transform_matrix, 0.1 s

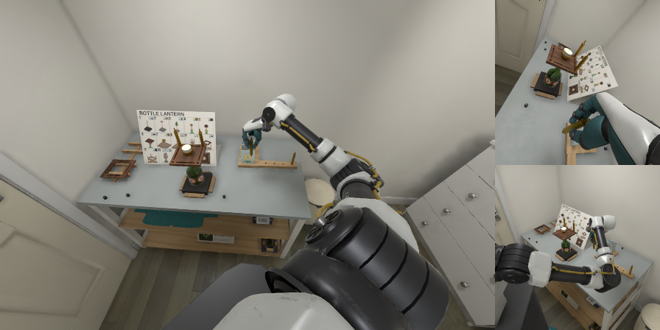R 480 -455 985, -1 1 -100, 92 39 0, 6, tips 14 35 125, 24 56 126, 6 56 125, -10 42 58, -22 41 53. Base. Head -41 46. Camera 62 -59 1476, 51 -45 -73, -66 -75 1
matrix: -0.394 0.919 -0.008 0.480 0.919 0.394 0.014 -0.455 0.016 -0.002 -1.000 0.985; gripper: 0.006; thumb: 0.014 0.035 0.125; index: 0.024 0.056 0.126; middle: 0.006 0.056 0.125; ring: -0.010 0.042 0.058; little: -0.022 0.041 0.053
base: 0.000 0.000 0.000
head: -0.718 0.802

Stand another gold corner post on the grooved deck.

matrix: -0.489 0.872 -0.007 0.493 0.872 0.489 0.023 -0.400 0.024 0.005 -1.000 1.005; gripper: 0.000; thumb: 0.015 0.041 0.122; index: 0.023 0.051 0.124; middle: 0.006 0.053 0.124
